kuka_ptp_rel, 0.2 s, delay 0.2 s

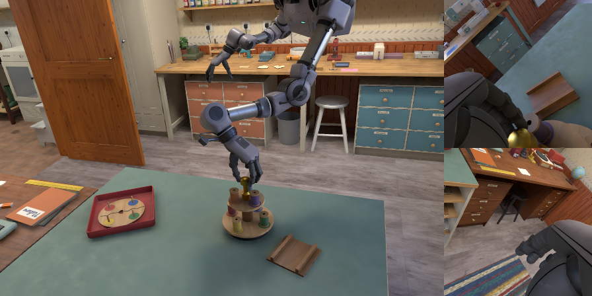R joints -33 53 138 18 -62 43, 350 -360 276, 0 0 -100, 100 0 0, 96, tips 15 -12 123, 26 105 124, 5 106 125, -16 106 122, -40 102 103. L joints 30 14 60 -19 -111 121, 468 488 185, 0 0 -100, 70 -72 0, 28, tips 15 -25 125, 22 -68 126, 5 -68 125, -11 -40 66, -27 -38 59. Torso joints 631. Base. Camera 692 1377 763, -16 -88 -45, -97 22 -9

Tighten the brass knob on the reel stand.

R: PTP_REL {A1 0.31, A2 -0.45, A3 -0.01, A4 0.11, A5 -0.29, A6 -0.47}
L: PTP_REL {A1 -7.64, A2 1.19, A3 10.85, A4 -0.31, A5 9.49, A6 -18.25}
L: GRIP(10.1)
L: SET_thumb({thumb_x 0.1, thumb_y -2.0, thumb_z -1.1})
L: SET_index({index_x -0.5, index_y 2.4, index_z -0.8})
L: SET_middle({middle_x 0.0, middle_y 0.9, middle_z -0.6})
L: SET_ring({ring_x 0.0, ring_y 0.0, ring_z -1.7})
